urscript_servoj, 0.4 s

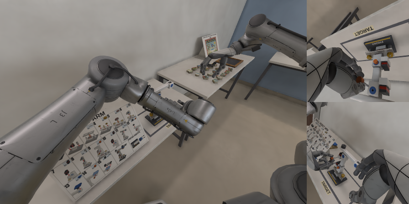R joints 67 84 -49 80 136 -78 -43, 621 -433 351, -9 26 -96, 50 85 18, 38, tips 14 23 134, 25 78 135, 7 77 136, -11 43 72. L joints 105 -3 -101 94 48 -92 -4, 577 -207 223, 87 49 -8, -23 54 81, 9, tips 16 -37 134, 26 -64 135, 7 -62 135, -11 -47 60. Torso joints 668. Base. Camera 138 -23 634, 74 -15 -66, -20 -98 0
servoj([1.1768, 1.4683, -0.8592, 1.4014, 2.3769, -1.3659, -0.7418]) # right
rq_move(162) # right
set_thumb([0.014, 0.023, 0.134]) # right
set_index([0.025, 0.078, 0.135]) # right
set_middle([0.007, 0.077, 0.136]) # right
set_ring([-0.011, 0.043, 0.072]) # right
servoj([1.8298, -0.0443, -1.7693, 1.6444, 0.8454, -1.6012, -0.0675]) # left
rq_move(233) # left
set_thumb([0.016, -0.037, 0.134]) # left
set_index([0.026, -0.064, 0.135]) # left
set_middle([0.007, -0.062, 0.135]) # left
set_ring([-0.011, -0.047, 0.060]) # left
set_torso([0.668])
set_base([0.000, 0.000, 0.0000])

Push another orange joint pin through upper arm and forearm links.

servoj([1.1766, 1.4698, -0.8580, 1.4002, 2.3790, -1.3678, -0.7430]) # right
set_middle([0.007, 0.078, 0.136]) # right
set_ring([-0.011, 0.043, 0.071]) # right
servoj([1.7945, -0.0204, -1.7641, 1.6359, 0.8018, -1.5961, -0.1061]) # left
rq_move(255) # left
set_thumb([0.014, -0.049, 0.130]) # left
set_index([0.024, -0.057, 0.133]) # left
set_middle([0.007, -0.058, 0.134]) # left
set_ring([-0.011, -0.046, 0.060]) # left
